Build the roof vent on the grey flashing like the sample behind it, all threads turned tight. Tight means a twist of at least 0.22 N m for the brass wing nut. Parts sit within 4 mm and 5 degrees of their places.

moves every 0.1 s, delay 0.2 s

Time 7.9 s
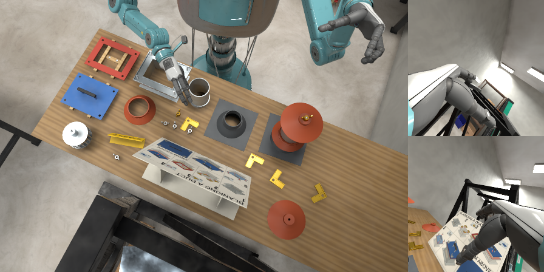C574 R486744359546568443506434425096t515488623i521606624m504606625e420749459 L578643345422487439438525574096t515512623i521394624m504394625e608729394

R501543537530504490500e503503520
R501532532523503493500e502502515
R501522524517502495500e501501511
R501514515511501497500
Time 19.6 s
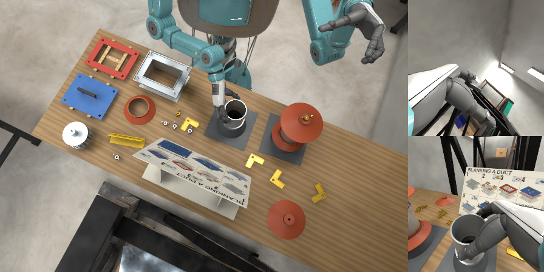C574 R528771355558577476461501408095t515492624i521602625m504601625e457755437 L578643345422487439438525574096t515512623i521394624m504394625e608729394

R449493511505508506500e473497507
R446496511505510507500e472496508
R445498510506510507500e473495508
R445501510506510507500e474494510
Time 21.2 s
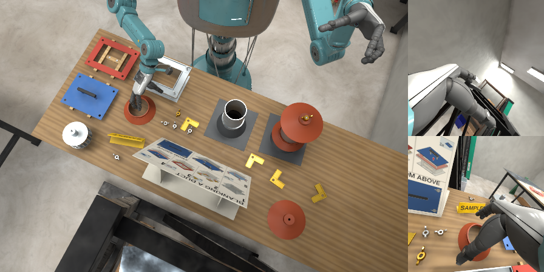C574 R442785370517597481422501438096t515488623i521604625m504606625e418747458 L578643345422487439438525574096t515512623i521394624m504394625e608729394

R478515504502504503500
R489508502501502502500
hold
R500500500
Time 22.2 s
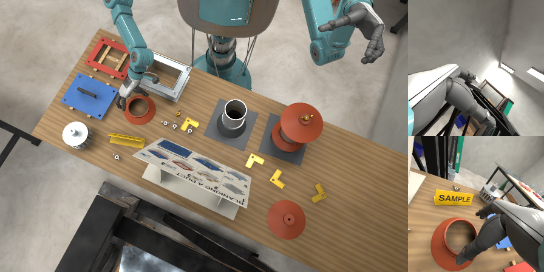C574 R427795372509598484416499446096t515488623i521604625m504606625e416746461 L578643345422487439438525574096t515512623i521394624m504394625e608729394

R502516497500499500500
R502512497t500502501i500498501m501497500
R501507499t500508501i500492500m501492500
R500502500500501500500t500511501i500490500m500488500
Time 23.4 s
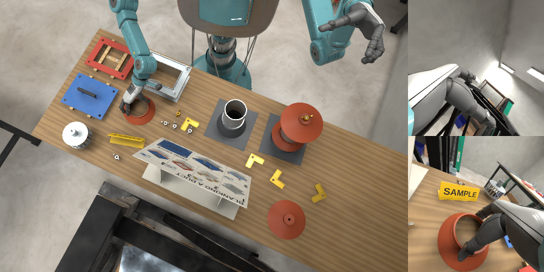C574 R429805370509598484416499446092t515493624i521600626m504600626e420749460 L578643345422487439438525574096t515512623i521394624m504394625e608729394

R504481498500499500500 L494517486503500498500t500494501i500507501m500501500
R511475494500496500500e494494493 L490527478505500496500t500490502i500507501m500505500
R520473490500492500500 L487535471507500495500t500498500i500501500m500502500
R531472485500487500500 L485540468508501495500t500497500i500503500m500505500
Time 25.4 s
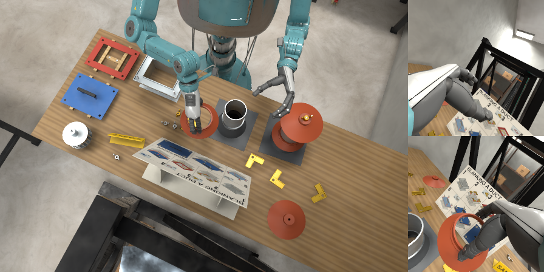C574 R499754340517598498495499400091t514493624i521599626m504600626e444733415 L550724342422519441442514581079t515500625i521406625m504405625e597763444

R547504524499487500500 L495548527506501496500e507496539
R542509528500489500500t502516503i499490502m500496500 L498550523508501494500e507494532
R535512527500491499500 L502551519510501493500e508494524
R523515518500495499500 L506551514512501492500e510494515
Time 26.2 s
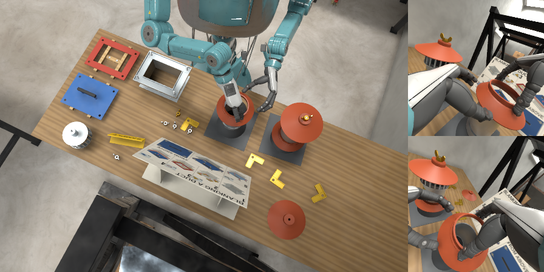C574 R531757353517598504526499403091t515494625i521599626m504600625e458735413 L548766362425543449445503584079t515500625i521406625m504406625e603760471

L487526493506500496500e487506488
L481518490e485507485
L481510490
L488504494
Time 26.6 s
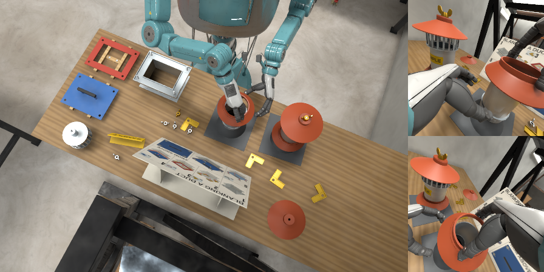C574 R531758354517598504526499403091t515494625i521599626m504600625e458736414 L547782363430557457445496584079t515500625i521406625m504406625e602760468

hold
L500500500
hold
hold
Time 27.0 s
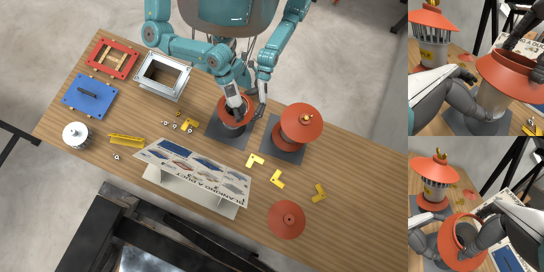C574 R531758354517598504526499403091t515494625i521599626m504600625e458736414 L542785360430557457445496584079t515500625i521406625m504406625e598762465

R500500500
R500501500t501514503 L500500500
R501508500499500500500
R501514501499500501500
R500517501499500501500t501516503i499487502m500494501
R500516500
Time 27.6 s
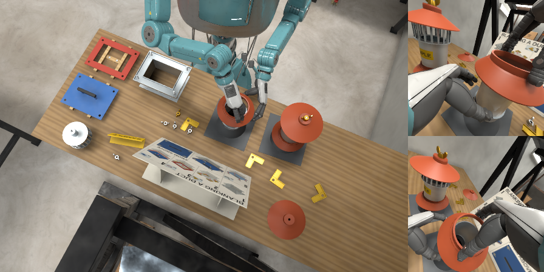C574 R531761354517598503526499403091t515493625i521599626m504600625e458737414 L542785360430557457445496584079t515500625i521406625m504406625e598762465

R500514500
R500512500
R500513500
R500513500
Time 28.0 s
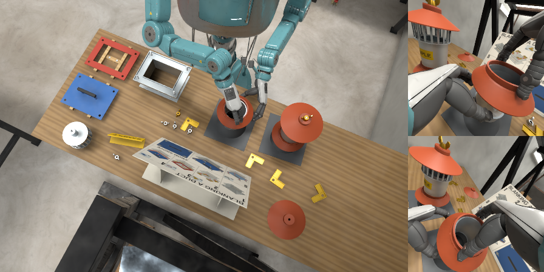C574 R531767354517599502526498403091t515493625i521599626m504599626e458739416 L542785360430557457445496584079t515500625i521406625m504406625e598762465

R500508500
hold
Lt500501500
Rt499516503i499488502m501496500
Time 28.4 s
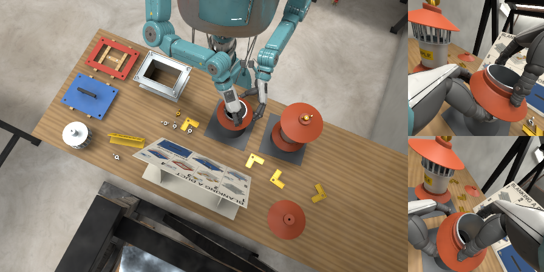C574 R531771354517599502526498403091t515493625i521599626m504599626e459741418 L542785360430557457445496584079t515500625i521406625m504406625e598762465

Rt499512502i499491501m501497500
R500500500500501500500t500504501i500497501m500499500
R500500500500502500500t501500500i500501500m499500500
Rt501499500i500501500m500501500
Rt500499500m500501500
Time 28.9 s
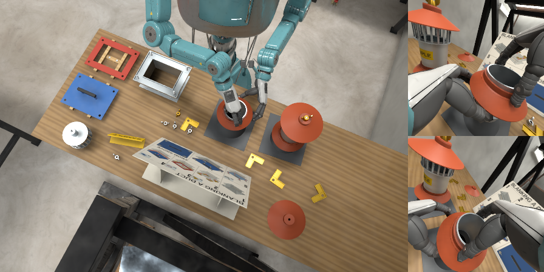C574 R531771354517599502525498403092t515492624i521599626m504599626e459741418 L542785360430557457445496584080t515501625i521406625m504406625e598762465

Rt500499500
R499500500t500498499i500501499m500502500
R493500499501500498500i500502499m500503500 Lt500499500
R484500496502501495500
R473499493503502491500i500503500m500503500
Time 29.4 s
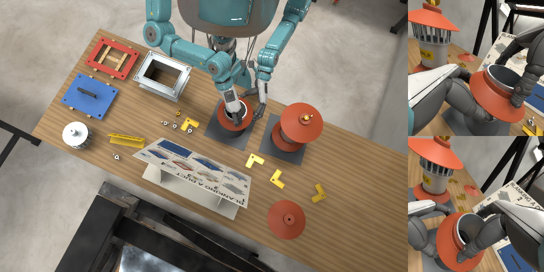C574 R531771354517599502524498403096t515490624i521600626m504601626e459741418 L542785360430557457445496584081t515501625i521406625m504406625e598762465

R466499492504502487500t500499500i500503500m500503500e470502509
R466505492505502485500e470503512
R471513492505502485500t500505501i500496501m500498499 Lt501500499
R479524495505501484500t500507501i500493501m500496499
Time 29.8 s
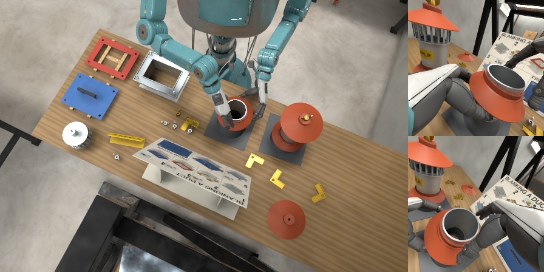C574 R522771351529596506522500402096t515489623i521604625m504605626e450742421 L542785360430557457445496584080t515500625i521406625m504406625e598762465

R487532497504500484500 Lt501500500
R492534498504500484500m500495500 Lt500501500
R497530499504501485500t500503500m500498500
R507522501503501487500t500509502i500496501m500496501
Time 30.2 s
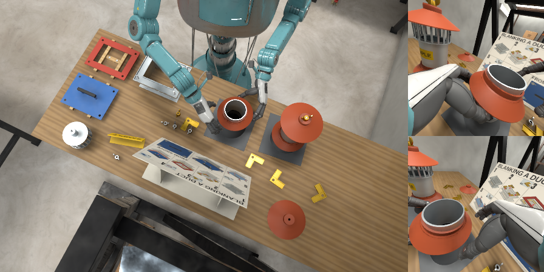C574 R513780349550586513521502402089t515495624i521598626m504602625e443745426 L542785360430557457445496584080t515500624i521406625m504406625e598762465

R516515504502500489500t500503500i500497500m500495500 Lt500500501i501501501
R515506504502500492500t500503500i500498500m500498500
R510498503501500495500t500508500i500496500m500497500
R505492502t500498500i500501500m500499500 Li500499500
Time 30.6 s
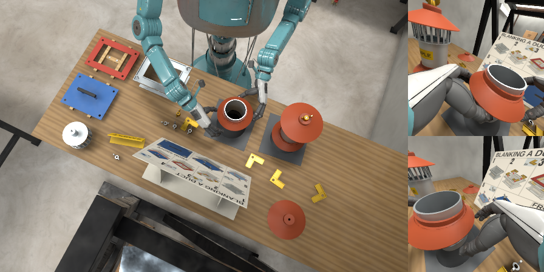C574 R516789349566574517521503402079t515501626i521594626m504597626e446748429 L542785360430557457445496584081t515501624i521405625m504406625e598762465

R503490501t500499500i500499500m500498500 L500501500t500496500i500501500m500501500
R501500500i500501500m500499500 L500508500t500498500i500501500
R501513500t500497499i500501499m500501500 L500516500t500501500i499500500m500499500e504499498
R501521501t500496499i500503499 L500522500t500503500i500498500m500498500e506499496
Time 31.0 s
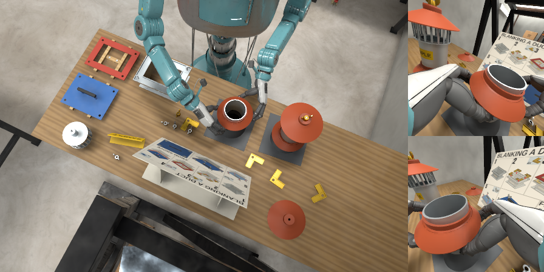C574 R519787350569570517521503402077t515502625i521593626m504595625e447749430 L542785360430557457445496584080t515500625i521405626m504406625e598762465

R500523500 L500524500
R500525500t500497500 L500524501
R500524500t500497500i500502500m500502500 L500523501t500502500i500499500m500498500
R500519500 L500520500
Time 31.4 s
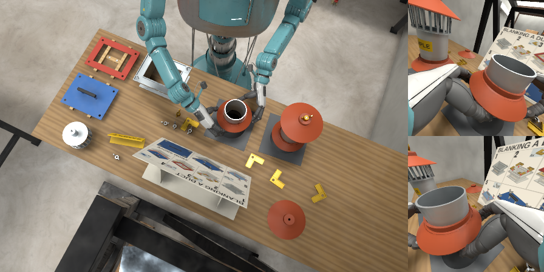C574 R519794350569570518522503402082t515499624i521596625m504595625e450750430 L542794360430557457445496584082t515502625i521404626m504405625e599762464

R500515500 L500516500
R500513500t501500500 L500513500i500499500
R500511500 L500511500
R500507500 L500507500t501496501i500502500m500502500
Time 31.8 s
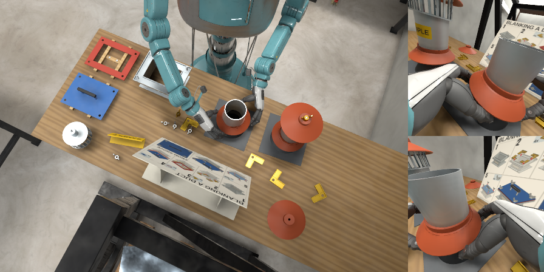C574 R519802350569570517521503402086t514496624i521598625m504597625e454750430 L542801360430557457445496584086t515504625i521403626m504403625e596762465

Lt501491501i500506501m500504500
Lt501487501i500508501m500505500
Lt500504499i500498499m500498500
hold
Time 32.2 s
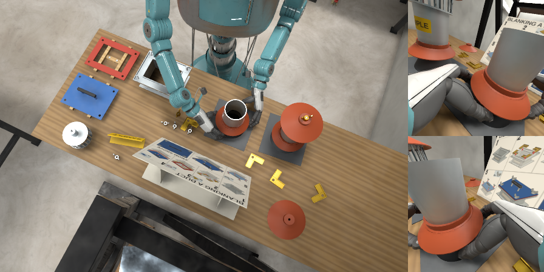C574 R519806350569570517521503402086t515496624i521598625m504597625e455750429 L542805360430557457445496584080t515500625i521405626m504405625e594763465

hold
Li500498500
hold
R498499499t500498500i500502500m500503500 L501499501t500503500i500497500m500497500
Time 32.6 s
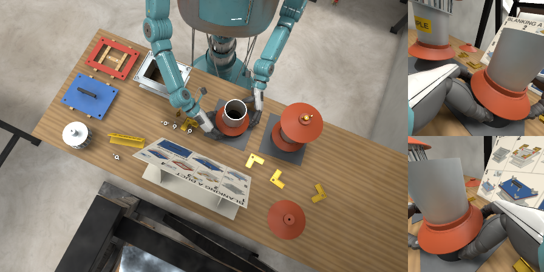C574 R519806351569571517521503402086t515496624i521598625m504597625e455750429 L542805360430557457445496584085t515503625i521403625m504403625e594763465

R491493497t500495500i500503501m500505500 L507494504t500505500i500496500m500495500
R481484495 L514488508i500496500
R471475494500502500500i500502500 L520481513
R462469495500505500500t500504500i500497500m500497500 L523477519t500497500i500504500m500503500
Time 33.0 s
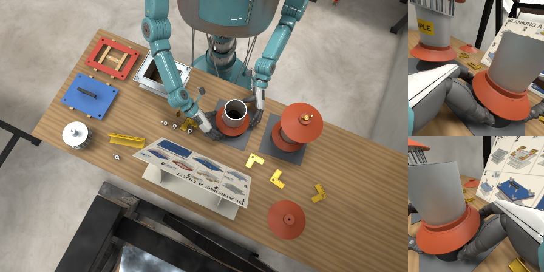C574 R517804350569571517521503402094t515492624i521601626m504601625e454750429 L544804361430557457445496584094t515508624i521399625m504399625e595762466

R456469497501510500500t500510500i500492500m500491500 L520482530t500497501i500503501m500501500e526485527
R452471500501514500500t500512500i500492499m500488500 L514491537t500486503i500508502m500505501
R451472502500517501500t500511500i500495499m500488500e462497524 L508497533t500498500i500501500m500501500
R450472502500518501500t500512500i500493499m500488500 L504499524t500489501i500507501m500504500
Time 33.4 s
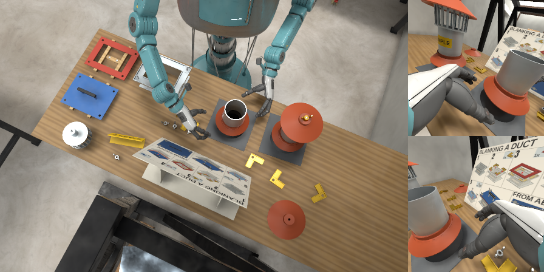C574 R500791347570571510511504401081t515498625i521594627m504596625e441749433 L552796372430558457445496584090t515506625i521400626m504400625e606758474

R451472502500517500500t500513500i500489500m500488500 L502500513t501479501i499513501m500507500
R451473501500517500500t500510500i500490500m500494500 Lt500505499i500497499m500501500
R450474501500518500500t500503500i500490500m500495500 Lt500505499i500495499m500501500
R449475501500518500500t500502500i500496500m500497500 Lt500515498i501491498m500496500
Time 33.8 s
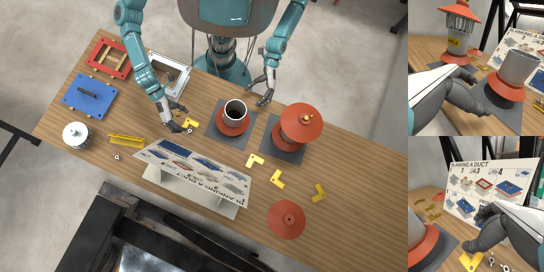C574 R479779347569572492485503401054t515513625i521584626m504581625e427747443 L554795380430557457445496584064t516488627i521412628m504406626e607753485

R449477502500518501500t500499500i500499500m500499500 Lt500507498i500497499
R448480502500519501500t500507499i500497499m500497499
R447484501500519501500t500501500i500498500m500499500 Lt500502499
R446487501500519500500t500506499i500494499m500497499
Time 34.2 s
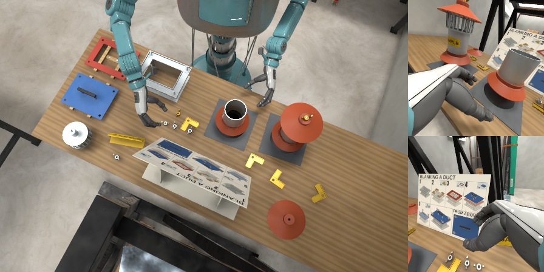C574 R459770346565572476463503407047t515516625i521578626m504577625e418745451 L554795380430557457445496584083t515502625i521403626m504403626e607753485

R447491501501520500500t500498500i501500500m500500501
R447495501501520501500
R447499501500519501500m500501500
R447502501500519501500i500501500
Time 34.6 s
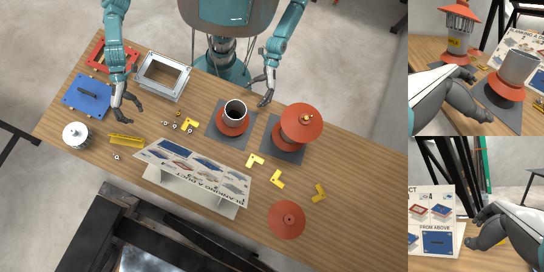C574 R433764346554573457435503424041t515519624i521574625m504576625e414744456 L554795380430557457445496584086t515503624i521403626m504403626e607753485

R447506500500520501500
R447509500500520501500e502501498
R448513500500520502500e503501496
R447514500500520502500
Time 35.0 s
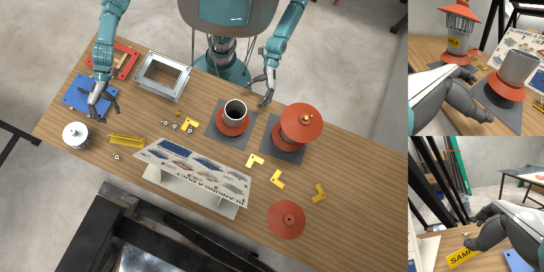C574 R410765345539573444416503446044t515517624i521576625m504576625e414744458 L554795380430557457445496584086t515504624i521403626m504403626e607753485

R448516500500519501500
R448516500500519501500
R451516500500519501500
R456514500500517501500
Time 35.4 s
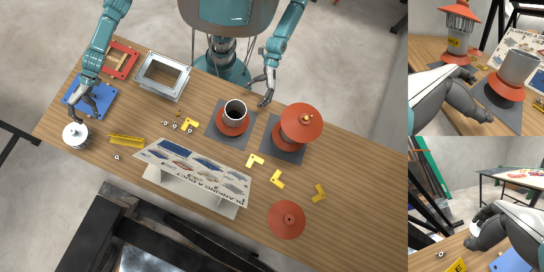C574 R389771345523574436405501468044t515517624i521576625m504576625e416744455 L554795380430557457445496584086t515504624i521403626m504403626e607753485

R467511499500513501500
R479507499500508501500
R490503500501504501500
hold
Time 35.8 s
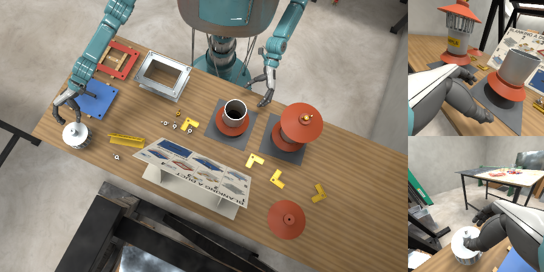C574 R369777344505574433400501493044t515517624i521576625m504576625e419744447 L554795380430557457445496584086t515504624i521403626m504403626e607753485

R500500499
hold
hold
hold
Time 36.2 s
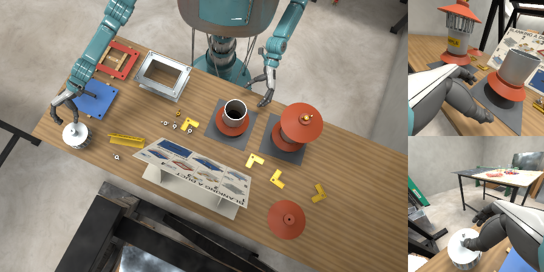C574 R367777344503574433400500495044t515517624i521576625m504576625e419743445 L554795380430557457445496584086t515504624i521403626m504403626e607753485

R501509495
R501518489
R500523486
R500523487
R500519490
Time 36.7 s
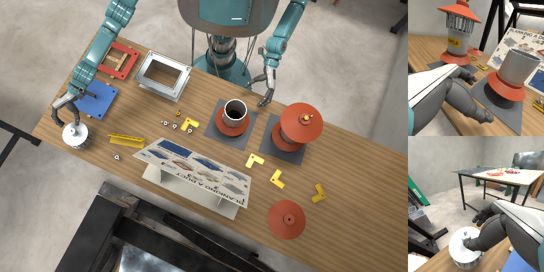C574 R368780342504574433400500495044t515517624i521576625m504576625e421743442 L554795380430557457445496584086t515504624i521403626m504403626e607753485

R501514493500499500500t500503500i500498500m500498500
R501508496t500508500i500492500m500492500
R500503499500501500500t500512500i500489500m500489500
R500500500t500511500i500489500m500489500
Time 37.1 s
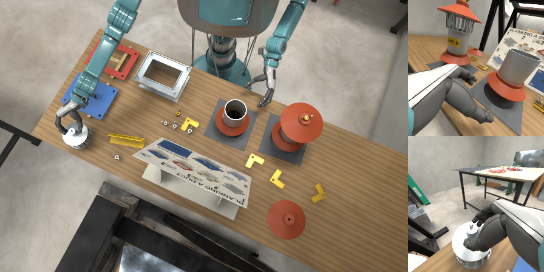C574 R368789337504574433400500494043t515518624i521576625m504576625e424740434 L554795380430557457445496584086t515504624i521403626m504403626e607753485

Rt500501500i500499500m500499500
Rt500502499i500500499
Rt501509497i499495498m500499499
Rt501515495i499491497m500496498
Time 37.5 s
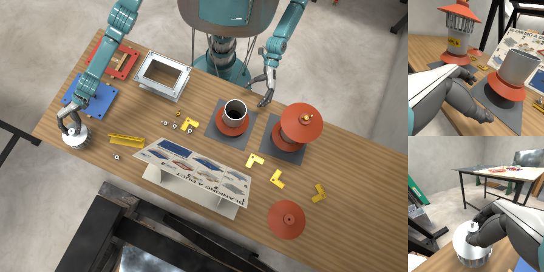C574 R368790337503574433400500495026t515526624i521566625m504567625e424740434 L554795380430557457445496584086t515504624i521403626m504403626e607753485

Rt501513496
Rt501514496i500489497m500494498
hold
R500498500 L499498500
R500489500 L496490498
R502479501499499500500 L493479494
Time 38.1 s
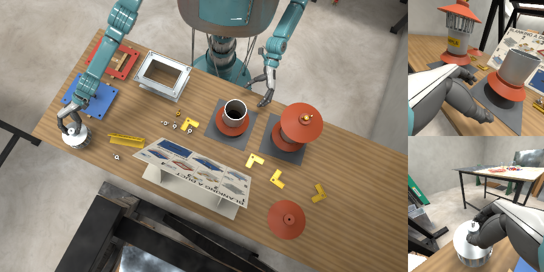C574 R368790337503574433400500495022t515529623i521565624m504566624e424740434 L554795380430557457445496584086t515504624i521403626m504403626e607753485

R510473503499496500500e490506520 L489466489
R519471506500493500500 L486456484
R530469508500488500500 L485453479e502511467
R538468510500485500500 L487454474e499513459
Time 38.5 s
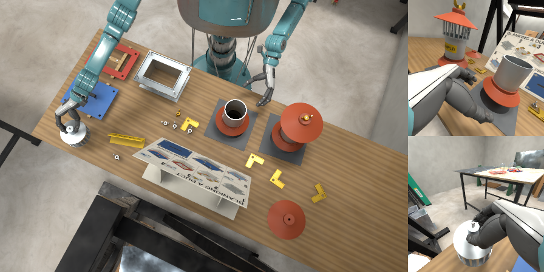C574 R370783337505574433400500493022t515529623i521565624m504566624e422741438 L551787378430557457445496584086t515504624i521403626m504403626e608754482

R542468512500483500500 L490457468
R542467512500483499500 L492461464
R542467512500483499500 L494464460
R543468512500483500500 L496468457
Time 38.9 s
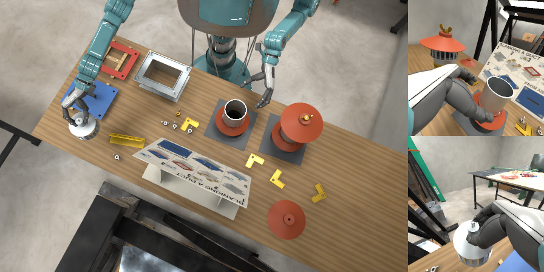C574 R382771341515574434403500477022t515529623i521565624m504566624e417744451 L546770369430557457445496584086t515504624i521403626m504403626e607760465

R544469512500482500500 L499470455e493497443
R544471512500482499500e486488513 L504471454
R545473512500482499500t503515496e487488510 L511470456
R546475512500481500500 L517468460
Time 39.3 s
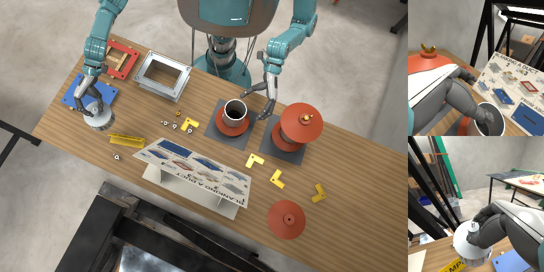C574 R404756348532574441413499451022t515529623i521565624m504566624e412742459 L544753349430557457446496584086t515504624i521403626m504403626e603761442

R548478512500481500500 L525467467
R548480512500481499500 L532466473
R548482513500480499500 L538467481
R548485513500480499500 L541468487
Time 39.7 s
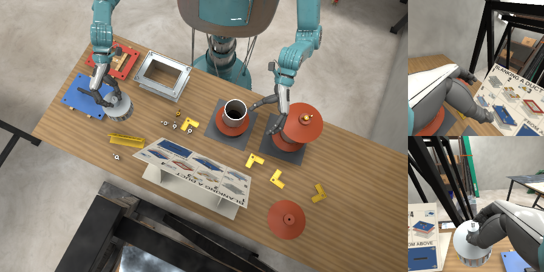C574 R424746354547574452429500430022t515529623i522565624m504566624e408738462 L551740332430557457445496584086t515504624i521403626m504402626e605755423

R549489512500481500500 L543469492
R549491511500481500500 L543472495
R549493512500481499500 L535478497
R548493512500481499500 L524485497
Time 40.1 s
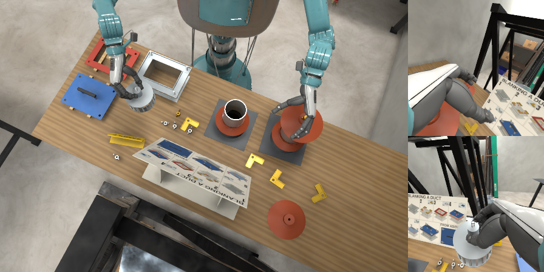C574 R445740360558574467451500413022t515529623i522565624m504566624e406736460 L568726326430557457446496584086t515504624i521403626m504402626e615747416

R545495511500482499500 L512492498
R541495510500484500500
R531496508500488500500
R520497505500492500500 L500500501
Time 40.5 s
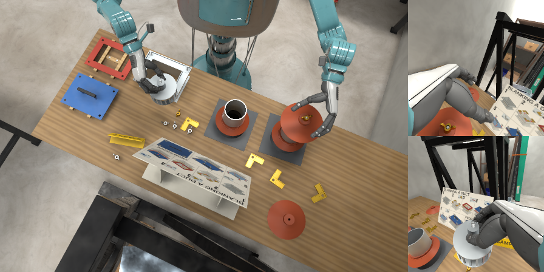C574 R463738365565574482473500404022t515529623i522565624m504566624e409737455 L579719325430557457445496584086t515504624i521403626m504402626e621742415

R510498502500496499500
R503499501
hold
hold
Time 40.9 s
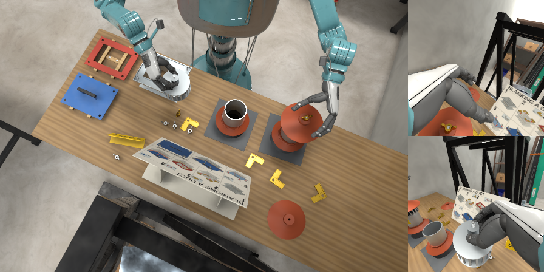C574 R475737369567574493489500401022t515529623i522565624m504566624e411738451 L580719325430557457445496584086t515504624i521403626m504402626e621742415

hold
B501506495
B504516485
B507527475
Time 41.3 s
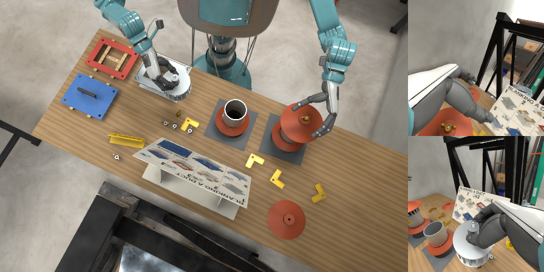C574 R475737369567574493489500401022t515529623i522565624m504566624e411738451 L580719325430557457445496584086t515504624i521403626m504402626e621742415

B509538466
B511547457
B513553451
Rt501515496 B515558446
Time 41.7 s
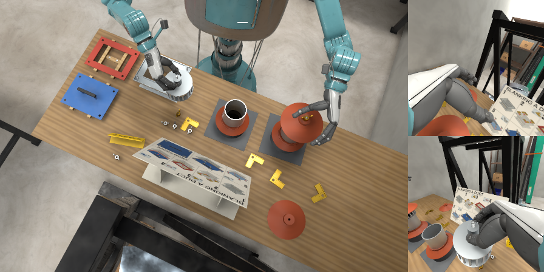C574 R477737369567574489484500401022t515529623i522565624m504566624e420738455 L579719319428557461450496586086t515504624i521403626m504402626e627742404

B516561443
B517562442
B516560444
B515557447
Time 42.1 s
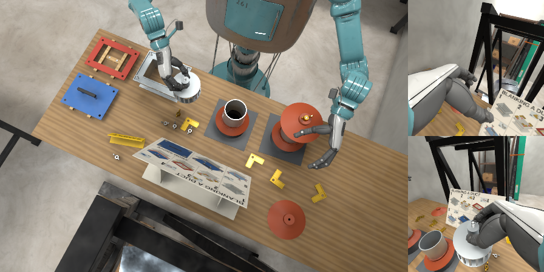C574 R485737366564574477466500406022t515529624i522565624m504566624e442738461 L577719299422557475466496594086t515504624i521403626m504402626e638742377

L499500500 B514552451
B512546457
B509537466
B506527475
